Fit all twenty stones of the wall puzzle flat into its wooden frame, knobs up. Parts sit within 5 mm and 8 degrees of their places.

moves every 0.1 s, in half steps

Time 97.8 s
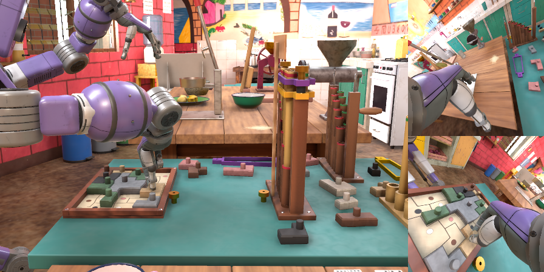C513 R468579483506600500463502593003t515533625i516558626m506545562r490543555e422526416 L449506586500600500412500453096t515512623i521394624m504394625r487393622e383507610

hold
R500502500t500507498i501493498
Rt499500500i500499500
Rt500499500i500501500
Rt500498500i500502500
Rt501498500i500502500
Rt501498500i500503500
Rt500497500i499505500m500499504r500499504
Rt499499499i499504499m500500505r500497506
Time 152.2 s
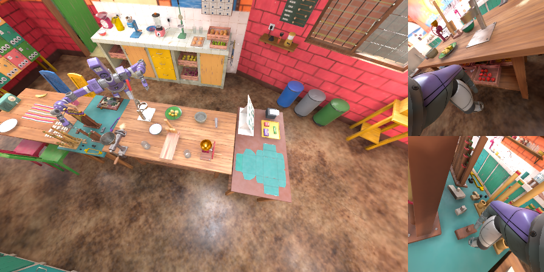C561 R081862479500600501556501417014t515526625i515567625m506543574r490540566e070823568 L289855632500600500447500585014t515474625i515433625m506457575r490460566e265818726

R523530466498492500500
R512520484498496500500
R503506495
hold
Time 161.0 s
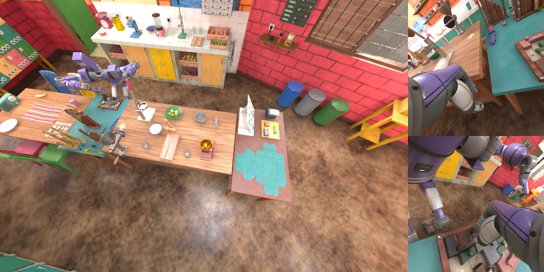C561 R133857612500600500586500550001t515536624i516560625m507545563r490543555e042797606 L237855619500600500480500598014t515474625i515433625m506457575r490460566e246817716

R502502502
R515514508500496500500
R528530512500492500500
R525540508500492500500
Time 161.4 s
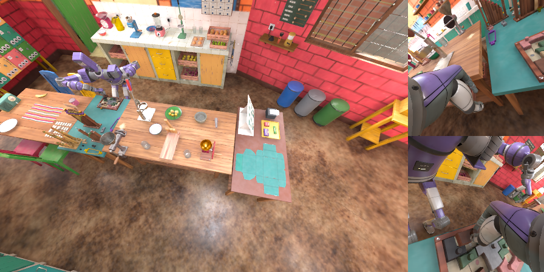C561 R136860614500600500585500553001t515536624i516560625m507545563r490543555e045797604 L237855619500600500480500598014t515474625i515433625m506457575r490460566e246817716

R515542506t502511497i502486495
R505526503500498498500
hold
hold
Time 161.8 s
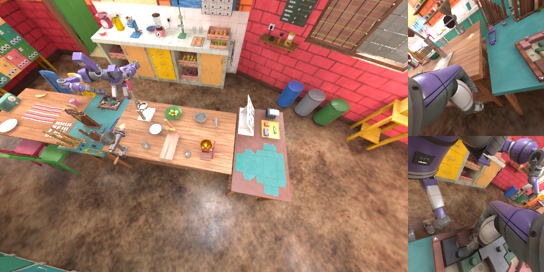C561 R138866615500600500584500555002t515535625i516560625m507545563r490543555e048800601 L237855619500600500480500598014t515474625i515433625m506457575r490460566e246817716

hold
hold
R500500500498500498500
R498502502492504489500
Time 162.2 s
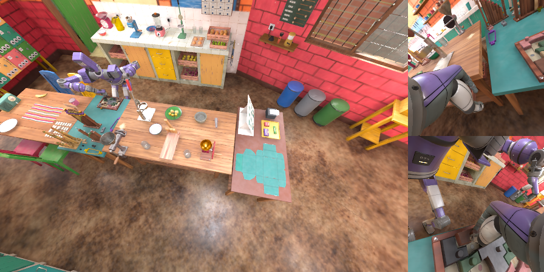C561 R138866615501600500584500555002t515535625i516559625m507545563r490543555e048800601 L237855619500600500480500598014t515474625i515433625m506457575r490460566e246817716

R497506505487506480500
R495508505491504483500
R498508502
R500510500500500500500
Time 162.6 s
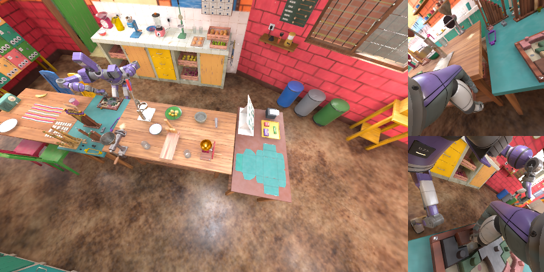C561 R138868615511599494585494552002t515535625i516559625m507545563r490543555e043801604 L237855619500600500480500598014t515474625i515433625m506457575r490460566e246817716

R500512500
R500512500
R500510500t502513496
R500510500
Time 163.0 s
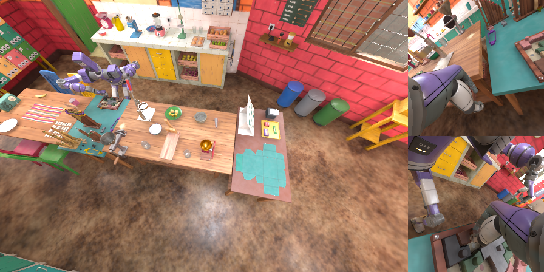C561 R138870615511599494585494552002t515535625i516559625m507545563r490543555e043802603 L237855619500600500480500598014t515474625i515433625m506457575r490460566e246817716

R500510500
R500510500
hold
R500502502
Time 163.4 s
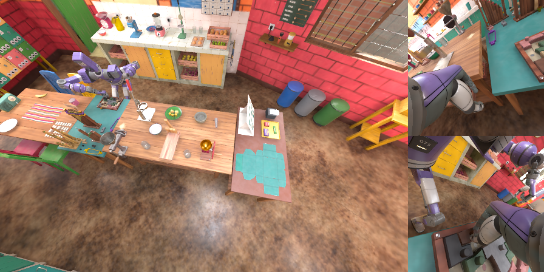C561 R138872615510599494585494552002t515535625i516559625m507545563r490543555e044803603 L237855619500600500480500598014t515474625i515433625m506457575r490460566e246817716

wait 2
R500502500t501507498i501493498
Rt500501500i500499500
Rt500499500i500501500
Rt500498500i500501500
Rt501498500i500502500
Rt501497500i500502500
Rt501496500i500503500
Ri500501500
hold
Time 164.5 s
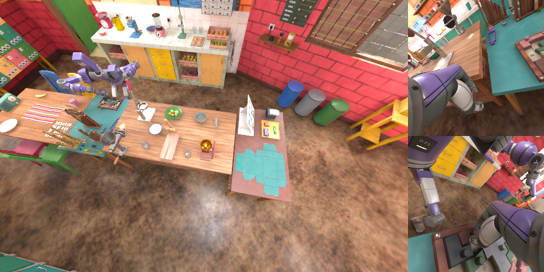C561 R138873615510599494585494552008t515532624i516564625m507545563r490543555e044803603 L237855619500600500480500598014t515474625i515433625m506457575r490460566e246817716

Rt500497500
Ri500499499
hold
Ri500499500
Rt500498501
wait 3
R498476498500502500500 L482498488
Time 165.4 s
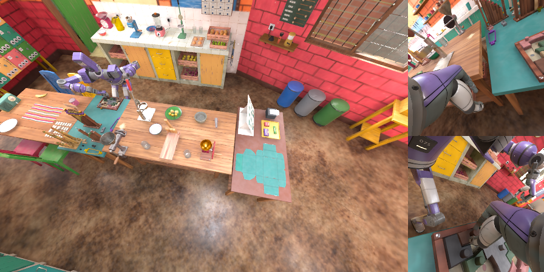C561 R138872615510599494585494552009t515529625i516563625m507545563r490543555e044803603 L237855619500600500480500598014t515474625i515433625m506457575r490460566e246817716

R493452493500508500500t500496501i499502500m500500501r500499501 L462496475500502500500
R479446479500530502500t500496500i499504500m500498504r500498505 L437494459500506500500
R465454465502550502500t500498499m500499507r500497506 L417494445500506500500
R453468456504564501500i500503500m500499505r500498508 L404492437500506500500
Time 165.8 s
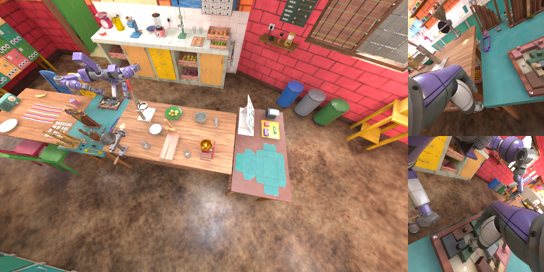C561 R133862609508599492596495529014t514526625i515566625m507543568r490541560e037796610 L222854609500600500483500599014t515474625i515433625m506457575r490460566e252817703

R451478453505568503500 L399492434500506500500
R450482451505568503500m500500502r500500504 L399492434500508500500
R453482452504568501500e471470553 L402492436500508500500
R451482453504570501500m500500502e477474548 L410492440500506500500e485516355
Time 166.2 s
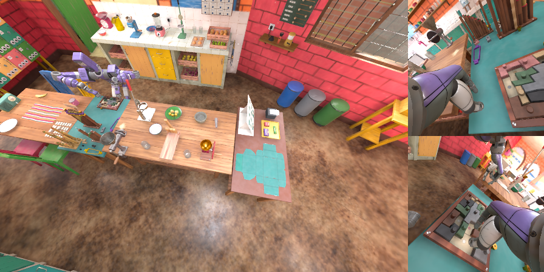C561 R122858599503600493598496478014t515526624i515568625m507543570r490540565e029789622 L202852595500600500488500599014t515474625i515433625m506457575r490460566e256822670

R451484453504570501500m499500502r500500501e482478541 L424492450500504500500
R451484453504568501500m499500502e487486532 L442494462498504500500
R452482450504568501500m500500502e489490524 L460498474498504500500
R450482451504570499500m500500502 L480498487
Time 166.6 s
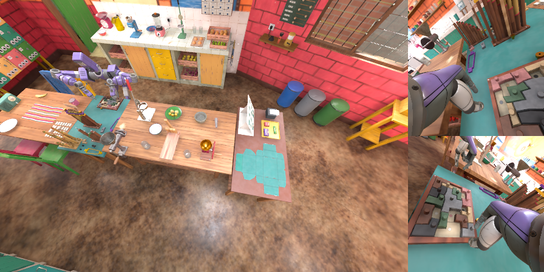C561 R113855590499600496579498439014t515526624i515568625m506543572r490540566e025786629 L191851587500600500490500600014t515474625i515433625m506457575r490460566e251823650

R453482452504568499500
R453484454504566499500m500501502
R460486461504556499500
R469490468502544498500
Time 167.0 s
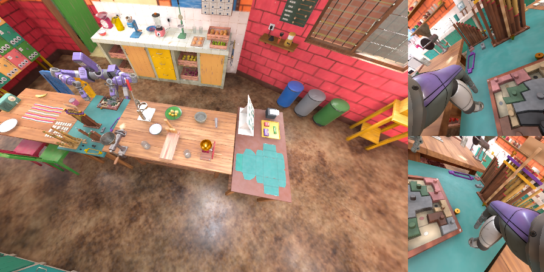C561 R102851579500600500539500408014t515526624i515568625m506544574r490540566e026783632 L191851587500600500491500600014t515474625i515433625m506457575r490460566e251823649

R479494479500530500500
R488496490500516500500
hold
hold
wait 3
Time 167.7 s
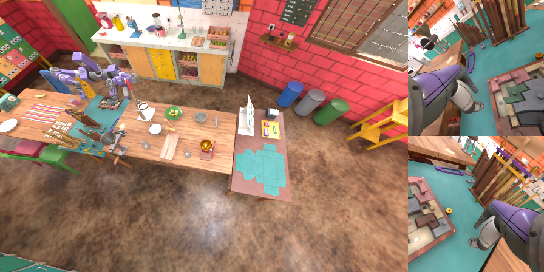C561 R100850577500600500529500404014t515526624i515568625m506544574r490540566e026782632 L191851587500600500491500600014t515474625i515433625m506457575r490460566e251823649

R500490500e505484503 L500490500e497504496
R500474502e509460509 L500474500e493502493
R500458502e514440512 L498460500e491494491
R500450500e514432514 L500450502e489486492
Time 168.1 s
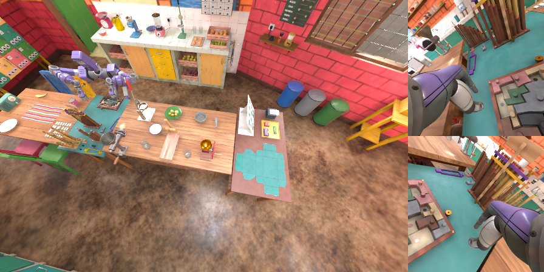C561 R100847578500600500530500404014t515526624i515568625m506544574r490540566e028775633 L191847587500600500491500600014t515474625i515433625m506457575r490460566e250823648

R500442500e514432516 L500442500e488482490
R500446500e512438514 L500448500e489478492
R500454500e510446511 L500454500e491478495
R500462500e509452507 L500462498e491480495
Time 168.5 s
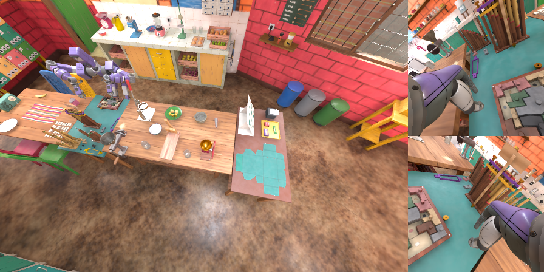C561 R100834578500600500530500404014t515526624i515568625m506544574r490540566e030761636 L190835587500600500491500600014t515474625i515433625m506457575r490460566e248819646

R500460498e509452507 L500460498e491480495
R500464498e509452505 L500462500e489482496
R500470500e508454501 L500470500e490486497
R500482500e508464499 L500484498e490496499
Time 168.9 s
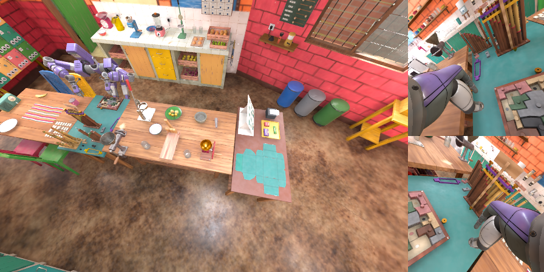C561 R100827578500600500530500404014t515526624i515568625m506544574r490540566e032751637 L191827587500600500491500600014t515474625i515433625m506457575r490460566e246815645

Le494506499
R500502500 L500500500
hold
hold
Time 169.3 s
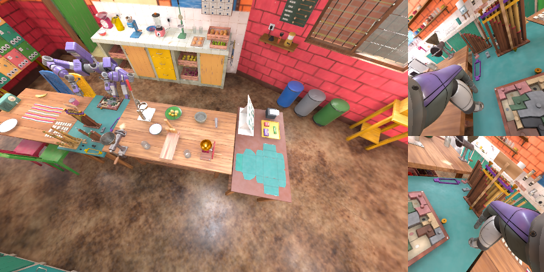C561 R100826577500600500530500404014t515526624i515568625m506544574r490540566e033749637 L190826587500600500491500600014t515474625i515433625m506457575r490460566e245815645

hold
B500501501
B501503504
B501505508
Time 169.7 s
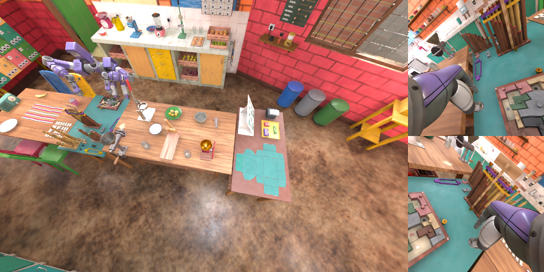C561 R101826577500600500530500405014t515526624i515568625m506544574r490540566e033749637 L191826587500600500490500600014t515474625i515433625m506457575r490460566e245815646

B501508512
B502511515
B502515519
B503517523
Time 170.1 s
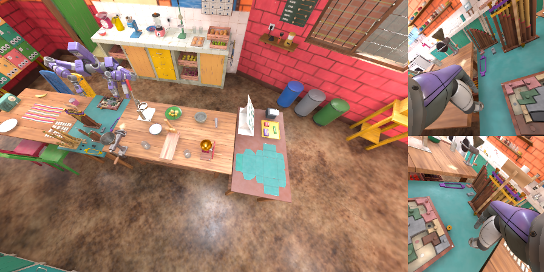C561 R113826576500600500535500406014t515526624i515568625m506544574r490540566e040749633 L202826590500600500485500599014t515474625i515433625m506457575r490460566e252815650

B503520528
B503522531
B503525534
B503527537
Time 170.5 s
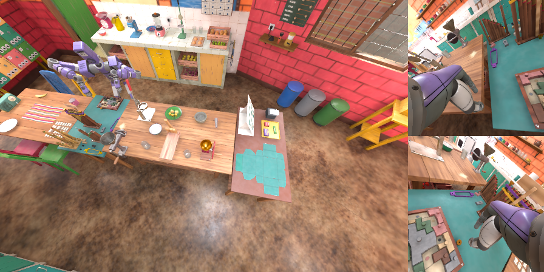C561 R134826575500600500544500410014t515526624i515568625m506544574r490540566e056749625 L222826598500600500476500597014t515474625i515433625m506457575r490460566e265815662

B504528540
B504530543
B504532545
B504535548
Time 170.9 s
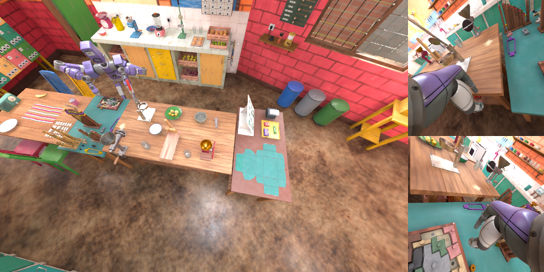C561 R164826576500600500555500416014t515526624i515568625m506544574r490540566e079749616 L248826610500600500463500593014t515474625i515433625m506457575r490460566e281815679

B504536550
B504537551
B504538554
B505539554
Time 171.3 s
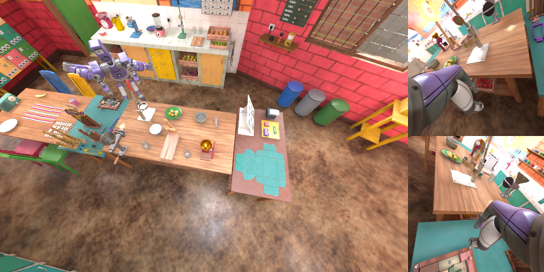C561 R198826584500600500567500426014t515526624i515568625m506544574r490540566e108749610 L276826630500600500450500586014t515474625i515433625m506457575r490460566e298815703

B505540555
B505542557
B504541557
B504541558
